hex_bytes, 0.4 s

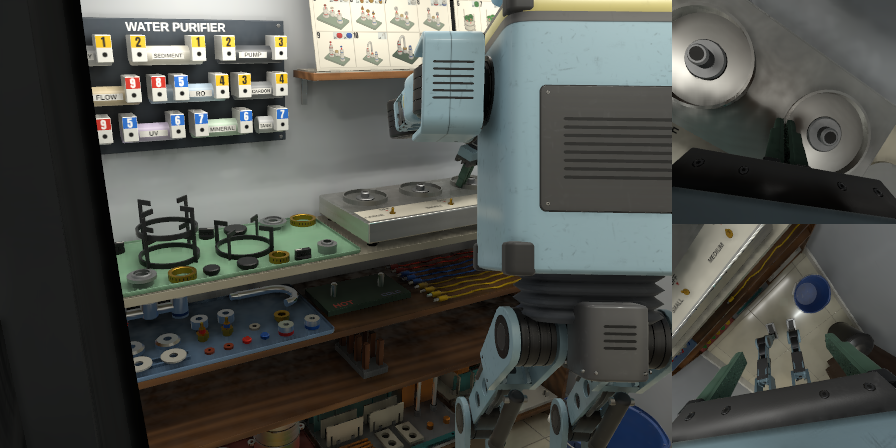R 549 234 1307, 0 100 1, 100 0 -2, 110. L 374 419 1604, -25 94 24, 68 0 73, 3. Base. Camera 1287, 0 33 95, 100 -1 0

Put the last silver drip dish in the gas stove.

800800800800800800000800800800800800800FFF800800800
